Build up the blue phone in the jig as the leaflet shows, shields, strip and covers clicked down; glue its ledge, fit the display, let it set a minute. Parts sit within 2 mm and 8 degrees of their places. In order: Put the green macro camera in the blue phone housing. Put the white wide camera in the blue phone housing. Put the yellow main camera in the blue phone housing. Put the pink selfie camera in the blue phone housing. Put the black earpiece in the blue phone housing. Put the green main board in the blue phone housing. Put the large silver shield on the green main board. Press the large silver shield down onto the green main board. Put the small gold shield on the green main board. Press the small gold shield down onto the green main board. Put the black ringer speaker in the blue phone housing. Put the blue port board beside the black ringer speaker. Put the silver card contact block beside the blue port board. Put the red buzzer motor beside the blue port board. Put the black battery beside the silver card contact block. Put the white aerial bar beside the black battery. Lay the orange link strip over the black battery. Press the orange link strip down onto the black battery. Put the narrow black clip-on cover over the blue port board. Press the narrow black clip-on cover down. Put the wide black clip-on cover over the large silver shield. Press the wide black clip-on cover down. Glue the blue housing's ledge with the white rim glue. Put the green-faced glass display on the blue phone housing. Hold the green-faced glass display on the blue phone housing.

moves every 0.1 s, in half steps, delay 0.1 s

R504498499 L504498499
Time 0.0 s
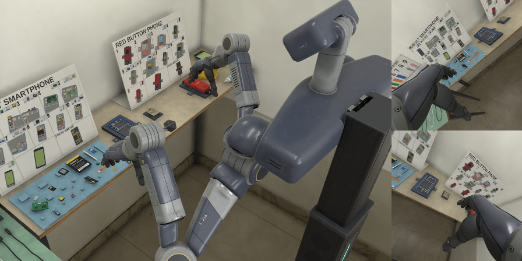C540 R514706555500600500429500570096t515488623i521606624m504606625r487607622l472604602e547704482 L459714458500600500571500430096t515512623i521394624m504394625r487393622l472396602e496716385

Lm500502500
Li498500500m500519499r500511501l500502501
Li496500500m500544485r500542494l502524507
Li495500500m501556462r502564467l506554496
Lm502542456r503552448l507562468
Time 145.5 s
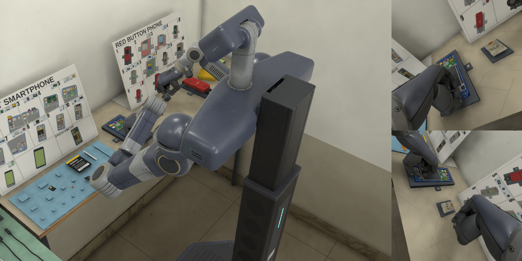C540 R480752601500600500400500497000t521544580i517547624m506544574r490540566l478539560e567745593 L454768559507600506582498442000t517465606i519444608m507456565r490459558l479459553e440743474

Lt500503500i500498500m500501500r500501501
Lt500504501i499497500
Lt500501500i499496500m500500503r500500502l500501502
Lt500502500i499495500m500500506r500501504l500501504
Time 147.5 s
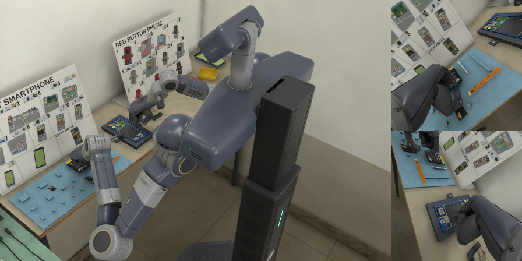C540 R455760562500600500400500497000t521544580i517547624m506544574r490540566l478539560e544747590 L415764506499600504566504425003t517466606i518439608m506457574r490460566l479461560e453741413

L448504427499508504500e531484463
L463508447499508504500e523492476
L481506471e510496488
L495502491
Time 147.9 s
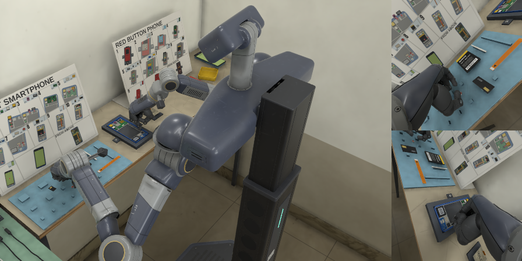C540 R455760562500600500400500497000t521544580i517547624m506544574r490540566l478539560e544747590 L403765490497600504561505421003t517466606i518439608m506457574r490460566l479461560e460737404

hold
hold
hold
L504498499
hold
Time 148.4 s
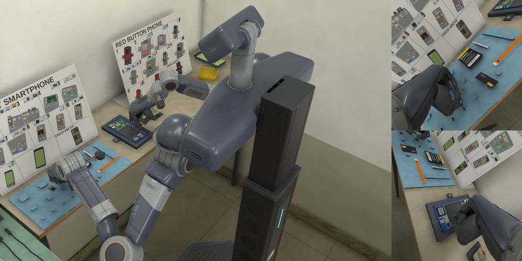C540 R455760563500600500400500497000t521544580i517547624m506544574r490540566l478539560e544747590 L402766489497600504560505420003t517466606i518439608m506457574r490460566l479461560e461737404

R504500501
hold
R502498502
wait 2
R502508490 L504508501
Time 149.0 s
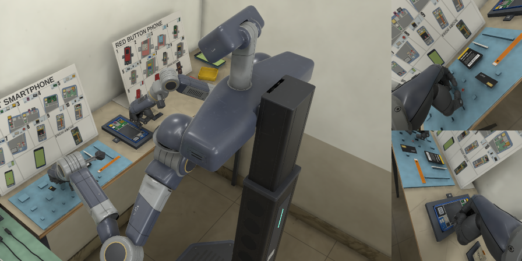C540 R455760563500600500400500497000t521544580i517547624m506544574r490540566l478539560e544747590 L402766489497600504560505420003t517466606i518439608m506457574r490460566l479461560e461737404

R503514481 L507516505
R503516483 L507518503
R503514493 L506516501
R502512500 L504512501
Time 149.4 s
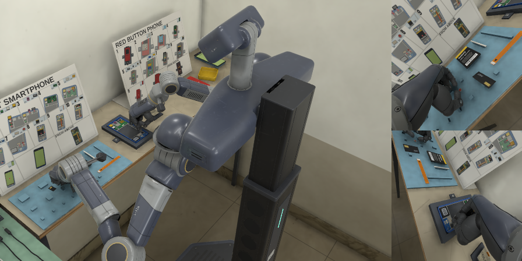C540 R455763560500600500400500497000t521544580i517547624m506544574r490540566l478539560e545749588 L403769490497600504560505421003t517466606i518439608m506457574r490460566l479461560e463739405

R502508502 L502508502
R502504502 L502504500
L502500500502500500500
hold
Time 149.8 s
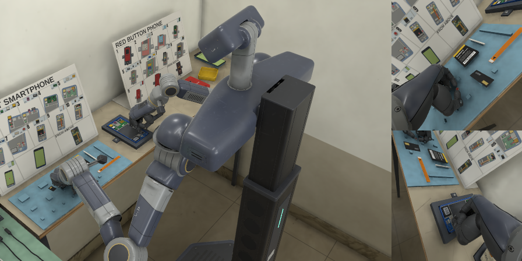C540 R455764560500600500400500497000t521544580i517546624m506544574r490540566l478539560e545750588 L403771490497600504560505420003t517466606i518439608m506457574r490460566l479461560e463740405

Ri500502501 L502500500500500500500t500497500i500504500
Lt501496500i501505500
Lt500496500
Ri499502501 Li501505500
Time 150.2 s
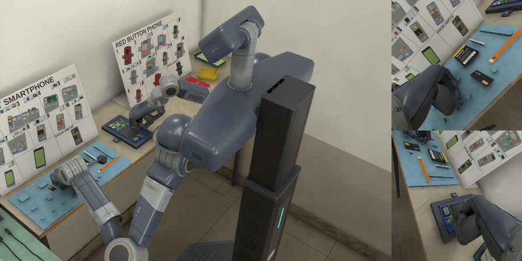C540 R456764560500600500400500497000t521544580i518547624m506544574r490540566l478539560e545750588 L403771490497600504560505420000t517464606i518442608m506457574r490460566l479461560e463740405

Lt500502499i500501499
Lt500499498i500503498m500499498r500500498l500500498
L502500500m500500497r500500497
L502494500m500500497l501500497
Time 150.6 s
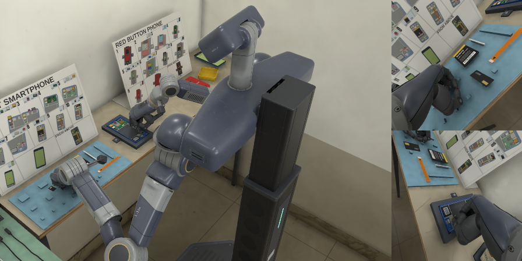C540 R456764560500600500400500497000t521544580i517547624m506544574r490540566l478539560e545750588 L403771490497600504560505420000t517464605i519444608m506457573r490460566l479461560e463740405

Ri499503501 L502486500t500499500i500502500m500500497r500500497
L502482500m500500497r500500497l500500498
L502480500l500500498
L502486502t501498499r499499498l500499498
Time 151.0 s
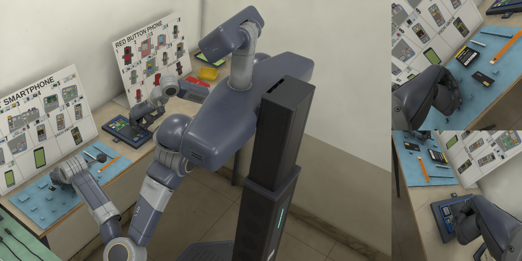C540 R456764560500600500400500497000t521544580i517548624m506544574r490540566l478539560e545750588 L403769490497600504560505421000t517464606i519444608m506456569r491460562l479461557e462739405

R502502500
Li500502499
hold
Lt500498500
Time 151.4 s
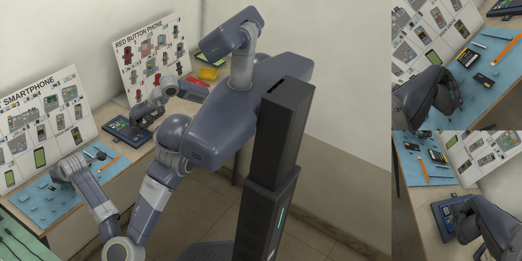C540 R456764560500600500400500497000t521544580i517548624m506544574r490540566l478539560e545750588 L403767490497600504560505420000t518464606i519444608m506457568r490459560l479460555e462738405

hold
hold
L504500501
hold
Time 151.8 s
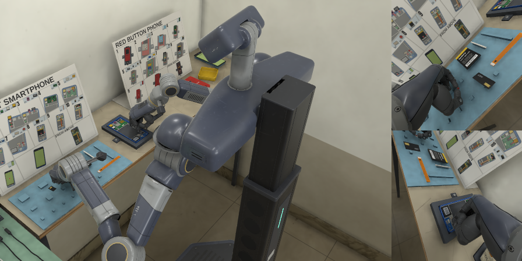C540 R456764560500600500400500497000t521544580i517548624m506544574r490540566l478539560e545750588 L403767490497600504560505420000t518464606i519444608m506457568r490459560l479460555e462738405

Ri499503501 L502498502
hold
hold
R502490500 L515488516500498500500
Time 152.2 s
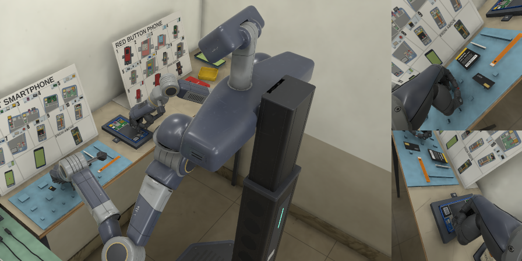C540 R456764560500600500400500497000t521544580i517548625m506544574r490540566l478539560e545750588 L404767490497600504560505420000t518464606i519444608m506457568r490459560l479460555e462739405

R505478503 L528478534500496498500
R513472520i500499500 L543482556500494498500e466500526
R527472540e523488519 L556490574500492498500e459506539
R543476568i500498499e545492517 L564496583500492498500e456514553
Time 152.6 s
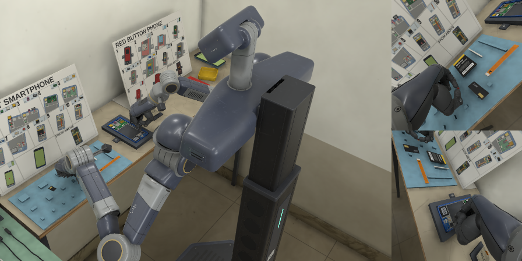C540 R456761562500600500400500497000t521544580i517550625m506544574r490540566l478539560e545748589 L408764497498600504563504422000t518464606i519444608m506457568r490459560l479460555e457739408

R554480587e559496513 L565498583500492498500e454516566
R559482592e562498509 L565498583499492496500e453516574
R559480594e558494507 L564498583499492496500t500497499i501503499m500499499e454512584
R557482594e552492506 L561500582500490498500t500496498l500500499e457508590
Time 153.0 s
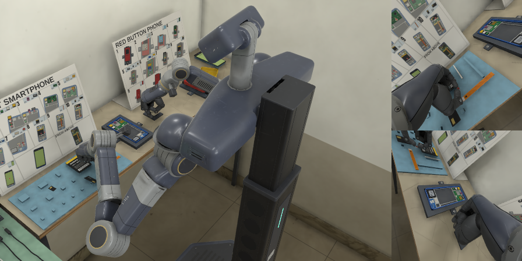C540 R467756579500600500400500497000t521544580i517548624m506544574r490540566l478539560e557747592 L422764515500600503567503426000t518464606i519444608m506457568r490459560l479460555e448742421

R554484589e544490507 L561500582502490498500t500497498m500499498r500499499e462506597
R544486572e531490507 L563498581501492496500m500500499e467504602
R532490552e521490507 L563498581499492496500m500501500l501500500e474500607
R518494526 L561500582500492498500t500498499r500500501e483494610
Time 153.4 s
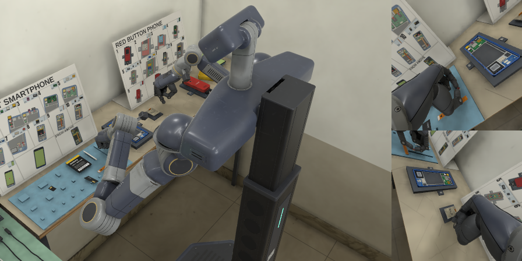C540 R478753598499600500400499497000t521544580i517548624m506544574r490540566l478539560e566746593 L435764533502600504572501431000t518464606i519444609m506456567r490458559l478460554e439743442

L561500582502492498500i500503498m500500501e493492608
R502498498 L563500579502492498500e500490607
L560500576502492498500e508486602
R500498498 L548500561502494498500
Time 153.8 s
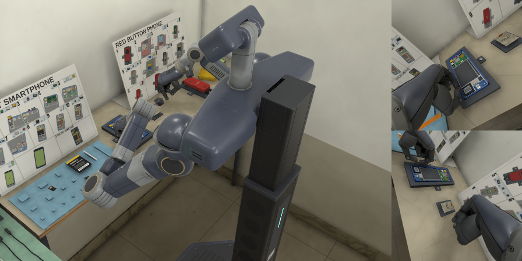C540 R480752601500600500400500497000t521544580i517548624m506544574r490540566l478539560e568745594 L448764552504600503577499436000t517464606i519445608m506456567r490458560l479460554e437742466

L533502541500496498500t501497499
L517508520
L507512503
L502512498502500500500
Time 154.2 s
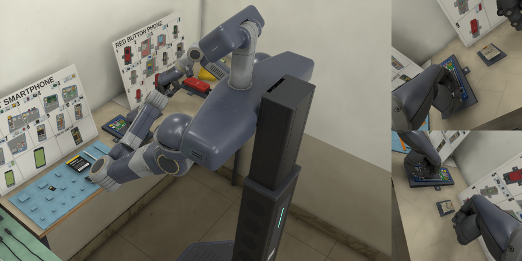C540 R480752602500600500400500497000t521544580i517548624m506544574r490540566l478539560e568745594 L456765562505600503579498439000t518464606i519445608m506456568r490458560l479460554e439740478

L500510498l500500501
hold
hold
hold
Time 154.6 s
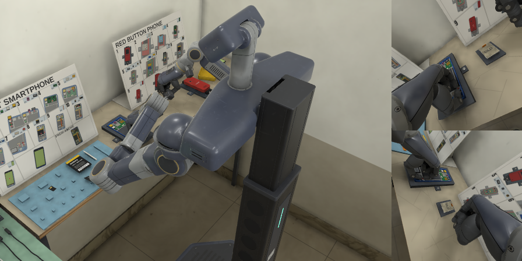C540 R480752601500600500400500497000t521544580i517548624m506544574r490540566l478539560e568745594 L456767562505600504579498439000t518464606i519445608m506456568r490458560l479460555e440741477

hold
hold
L499500496
R499498496 L499500494
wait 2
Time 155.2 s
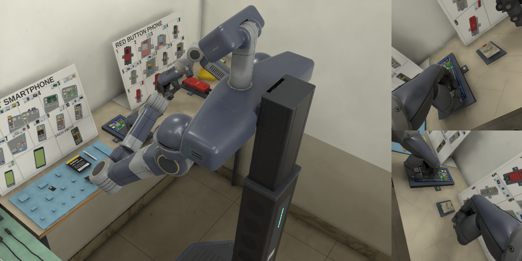C540 R480752601500600500400500497000t521544580i517548624m506544574r490540566l478539560e568745594 L456767562505600504579498439000t518464606i519445608m506456568r490458561l478460555e440741477

hold
L500502498
L500506498
hold
Lt500498499i500502499
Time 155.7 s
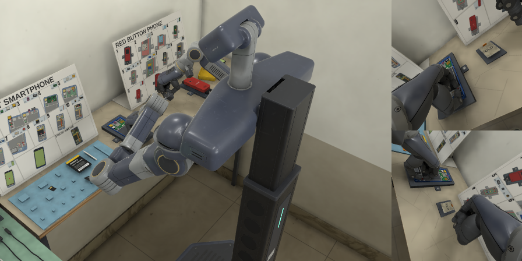C540 R480752601500600500400500497000t521544580i517548624m506544574r490540566l478539560e568745594 L456768562505600504579498439000t518464606i519445608m506456568r490458561l478460555e440742477

Lt500499500i500501500
Lt500501500i500499500
Lt500503500i500498500
Lt500504500i500496500
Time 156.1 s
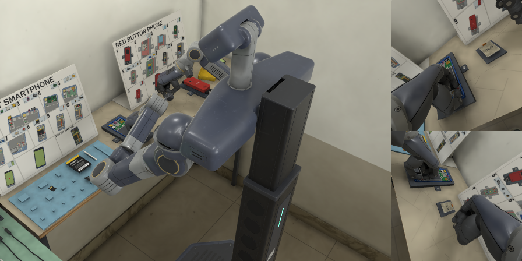C540 R480752601500600500400500497000t521544580i517548624m506544574r490540566l478539560e568745594 L456768561505600504579498439000t518464607i519444608m506456568r490458561l478460555e440742476

Lt500502500i499495500m500500502r500500502l500500502
Lt500501500l500501503
Lm500500505
L502498498t500502500i500498500m500501504r500500502l501501503
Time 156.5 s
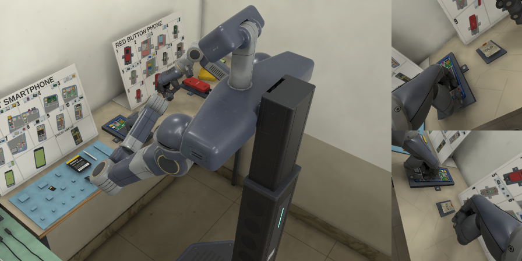C540 R480752601500600500400500497000t521544580i517548624m506544574r490540566l478539560e568745594 L456768561505600504579498439004t518467606i518440608m506456569r490458562l478460557e440742476

L502490498r500500502
R499500494 L497478496t500504500i500497499m500500502
R489504479 L486468486t499511500i499489499r500501501
R477506459 L469464472498500500500t497517503i497481504r500501501e481484481
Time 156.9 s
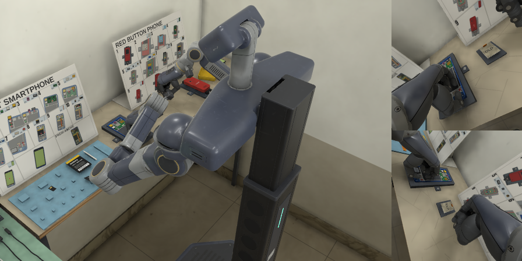C540 R480752601500600500400500497000t521544580i517548624m506544574r490540566l478539560e568745594 L456766561505600504579498439007t518469606i518437608m506457573r490458564l479461559e440741477

R464510439 L446470452t497516511i497477516e477488453
R454514422 L429480434498500502500t498520517i498479517r500501501e478498426
R448516415 L420490427t501518514i500488511e487506413
R450516415 L420496425498500502500t502513507i501493503e496506412
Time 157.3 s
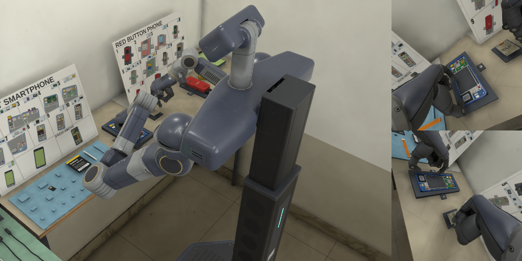C540 R472755589500600500400500497000t521544580i517548624m506544574r490540566l478539560e562746593 L445760552504600503579498439040t515488617i514411623m506456574r490459565l479461560e436739467

R453516416 L420498427499500504500t500505501e503506413
R454516422 L420500427t500503500e507502416
R462512439 L418500428498500502500t499502500i500499500
R475508455 L418498428496500503500
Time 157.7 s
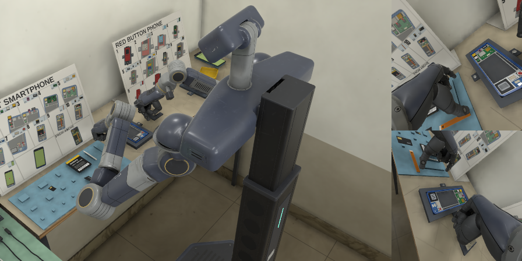C540 R461758572500600500400500497000t521544580i517548624m506544574r490540566l478539560e551747592 L427760536502600502579499439056t516501624i515404626m506456574r490460566l479461560e436741448

R488502476 L420498429
L425500433498500502500e515492441
L439502445
L455502460498500502500
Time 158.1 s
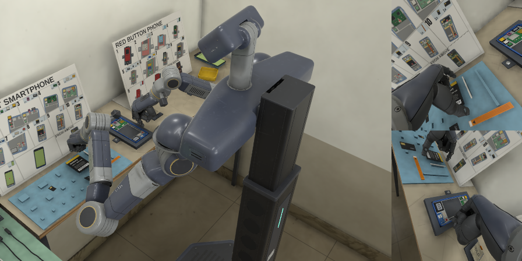C540 R458759566500600500400500497000t521544580i517548624m506544574r490540566l478539560e547747591 L407760519501600500579499439058t515503624i515404626m506456574r490460566l479461560e440740431

L479502479
L495500493500500502500
hold
hold
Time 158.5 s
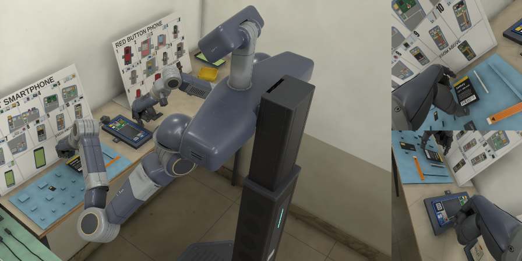C540 R458759566500600500400500497000t521544580i517548624m506544574r490540566l478539560e547747591 L403761515500600500579500438058t515503624i515404626m506456574r490460566l479461560e441740429

R502500500
L502498502
R504500501 L503498504
R504500501
hold
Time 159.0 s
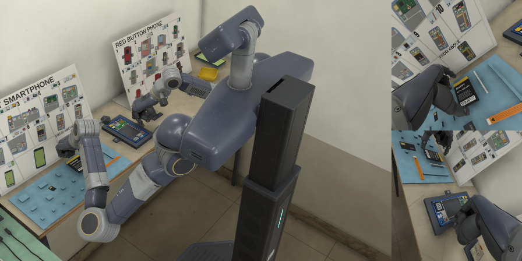C540 R458760566500600500400500497000t521544580i517548624m506544574r490540566l478539560e547747591 L403760516500600500579500438058t515503624i515404626m506456574r490460566l479461560e441740429

hold
R502508490 L504508501
R503516479 L507516503
R501516484 L506518501
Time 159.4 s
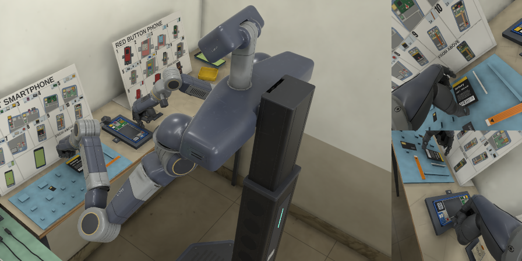C540 R458761564500600500400500497000t521544580i517548624m506544574r490540566l478539560e547748590 L403762516500600500579500438058t515503624i515404626m506456574r490460566l479461560e441740429

R501514494 L504516501
R502512500 L504514501
R502510502 L502508500
L502502500
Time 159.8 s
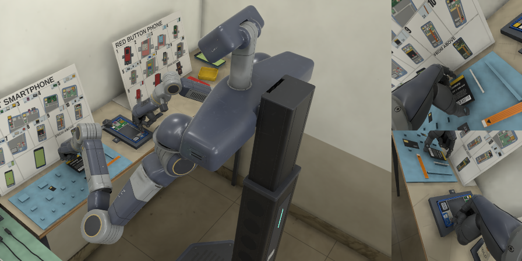C540 R458764563500600500400500497000t521544580i517548624m506544574r490540566l478539560e548750588 L404765517500600500579500438058t515503624i515404626m506456574r490460566l479461560e443742429

Ri499503501
Lt500495500i500504500
L502500500
Lt500495500i500504500
Lt500496498i500504498
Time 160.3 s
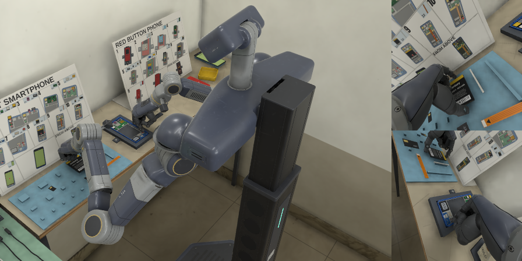C540 R458764563500600500400500497000t521544580i517548624m506544574r490540566l478539560e548750588 L404765517500600500579500438053t515499624i515407626m506456574r490460566l479461560e444743429

Lt500495495i500504497
Ri500502501 Lt500496497i500502499
Lt500494502i500505502m500500499r500500499l500500499
Ri500501500 Lt499493504i500510503m500500497r500500497l500500497
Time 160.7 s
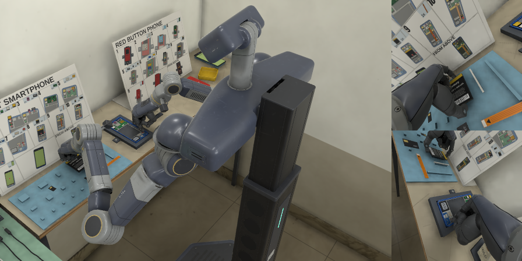C540 R458764563500600500400500497000t521544580i517548624m506544574r490540566l478539560e548750588 L404766517500600500579500438048t516496621i515408623m506456574r490460566l479461560e444743429

Ri500499499 Ll501500497
L502492500t500490500i500511501m500500497r500500497
Ri499503501 L502488500m500500497r500500497l501499497
R504502499 L502482500t501490499m500500497
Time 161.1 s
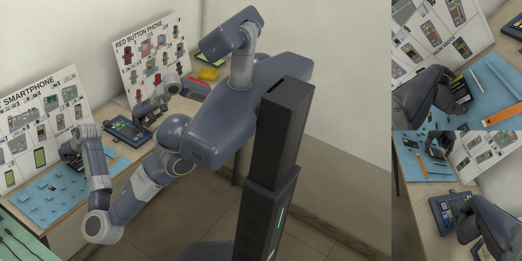C540 R458764563500600500400500497000t521544580i518546623m506544574r490540566l478539560e549750588 L404765516500600500579500438048t515496624i515410626m506456571r490460563l479461557e443743429

L502480500i501510500m500500497r500500497
Ri500502500 L502486500m500500497r500499497l500500498
Ri500501500
Lm500500497r500499498l500500498
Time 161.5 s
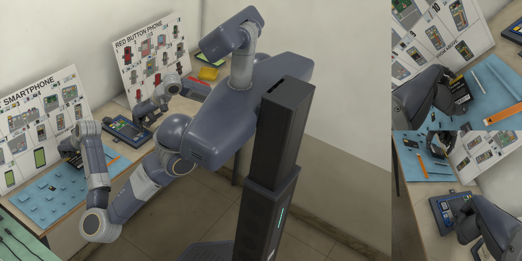C540 R458764563500600500400500497000t521544580i517547624m506544574r490540566l478539560e549750588 L404762517500600500579500438048t515496624i515410625m506456567r490460559l479460554e442741430

Ri501495499
Ri500499500 Lm500499498r499499498l500499499
Ri501494498
Ri501495498
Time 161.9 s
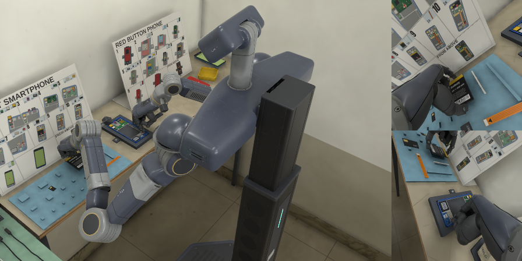C540 R458764563500600500400500497000t521544580i518545623m506544574r490540566l478539560e549750588 L404762517500600500579500438048t515496624i515410625m507456564r490459557l479460552e442741430

Ri501494498 Lm500499499r500499499l500499499
Ri501495498
Ri500497498
R502492500i500496498 L512492512e487490508
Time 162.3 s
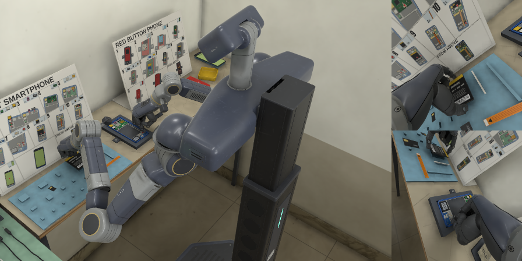C540 R458764563500600500400500497000t521544580i519542622m506544574r490540566l478539560e549750588 L404762516500600500579500438049t515496624i515410625m506455563r490458556l478458551e442741430

R502482500i500498499 L529486530
R510472513i500501500 L549486553498500500500
R521472531i499506503 L564490573
R533476554i499507503e531488517 L574496584498500502500e472490581
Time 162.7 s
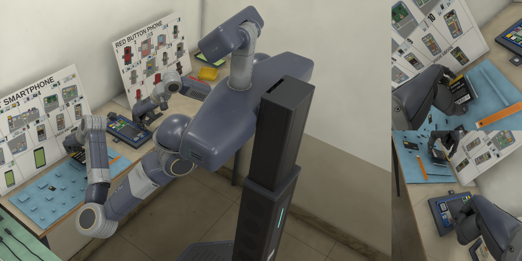C540 R458761564500600500400500497000t521544580i519541621m506544574r490540566l478539560e548749589 L409760523500600500579500438049t515496624i515410625m506455563r490458556l478458551e439740435

R544478574 L576498585e475488587
R552480585 L576498585e482488594
R552482587 L574498586e489488599
R552482587 L574498584e498486602
